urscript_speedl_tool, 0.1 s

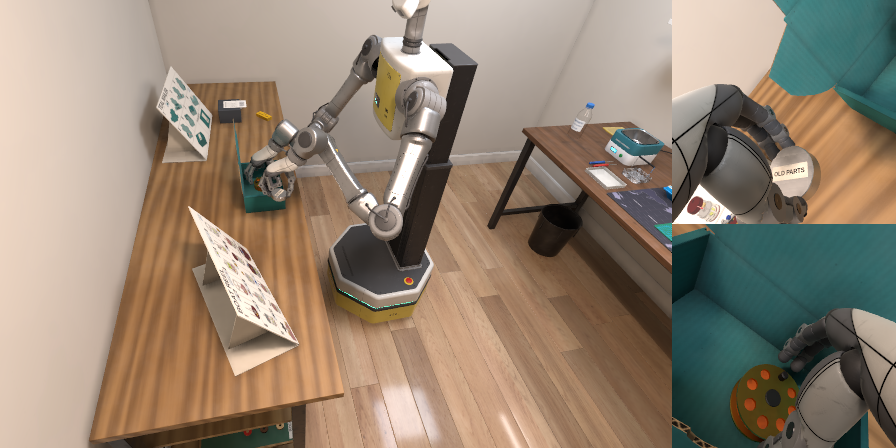R -248 982 1284, 0 100 0, -97 0 -26, 81, tips 11 2 134, 26 100 135, 7 99 136, -11 45 63. L -147 834 1020, -1 99 -14, 100 0 -3, 45, tips 13 -18 134, 26 -80 135, 7 -79 134, -11 -47 60. Base. Camera 1022, 4 69 72, 100 -6 0

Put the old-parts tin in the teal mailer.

speedl(in_tool([0.004, -0.020, -0.195, 0.00, 0.00, 0.00]), a=5) # right
rq_move(52) # right
set_thumb([0.000, 0.000, 0.000]) # right
set_index([0.000, 0.000, 0.000]) # right
set_middle([0.000, 0.000, 0.000]) # right
set_ring([0.000, -0.001, 0.014]) # right
speedl(in_tool([0.000, 0.000, 0.000, 0.00, 0.00, 0.00]), a=5) # left
rq_move(180) # left
set_thumb([0.000, 0.000, 0.000]) # left
set_index([0.000, 0.000, 0.000]) # left
set_middle([0.000, 0.000, 0.000]) # left
set_ring([0.000, 0.000, 0.000]) # left
set_base([0.000, 0.000, 0.00])
